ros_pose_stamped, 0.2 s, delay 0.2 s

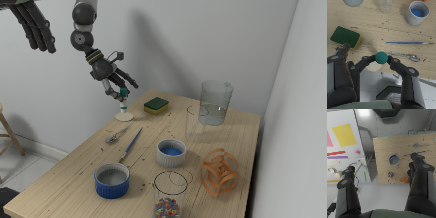R 546 -122 357, 0 0 -100, 0 100 0, 126, tips 0 -75 145, 23 74 147, 0 74 147, -23 74 147. L 545 292 103, 65 6 -76, 8 -100 0, 19, tips 0 19 144, 23 -78 145, 0 -18 146, -23 -78 145. Camera 979 -476 514, -30 84 -46, 92 38 8
right_pose: {position: {x: 0.5458, y: -0.1222, z: 0.3570}, orientation: {x: 0.000, y: -1.000, z: 0.001, w: 0.001}}
right_gripper: {position: 0.1261}
right_thumb: {thumb_x: 0.0000, thumb_y: -0.0753, thumb_z: 0.1451}
right_index: {index_x: 0.0230, index_y: 0.0736, index_z: 0.1467}
right_middle: {middle_x: 0.0000, middle_y: 0.0736, middle_z: 0.1467}
right_ring: {ring_x: -0.0230, ring_y: 0.0736, ring_z: 0.1467}
left_pose: {position: {x: 0.5446, y: 0.2921, z: 0.1032}, orientation: {x: -0.937, y: -0.040, z: -0.348, w: 0.015}}
left_gripper: {position: 0.0189}
left_thumb: {thumb_x: 0.0000, thumb_y: 0.0189, thumb_z: 0.1441}
left_index: {index_x: 0.0230, index_y: -0.0778, index_z: 0.1448}
left_middle: {middle_x: 0.0000, middle_y: -0.0177, middle_z: 0.1457}
left_ring: {ring_x: -0.0230, ring_y: -0.0781, ring_z: 0.1450}

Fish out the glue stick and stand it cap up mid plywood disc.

right_pose: {position: {x: 0.5463, y: -0.1229, z: 0.3567}, orientation: {x: 0.000, y: -1.000, z: 0.001, w: 0.000}}
left_pose: {position: {x: 0.5364, y: 0.3078, z: 0.0934}, orientation: {x: -0.937, y: -0.043, z: -0.347, w: 0.019}}
left_gripper: {position: 0.0039}
left_thumb: {thumb_x: 0.0000, thumb_y: 0.0124, thumb_z: 0.1420}
left_index: {index_x: 0.0230, index_y: -0.0779, index_z: 0.1445}
left_middle: {middle_x: 0.0000, middle_y: -0.0072, middle_z: 0.1417}
left_ring: {ring_x: -0.0230, ring_y: -0.0777, ring_z: 0.1452}
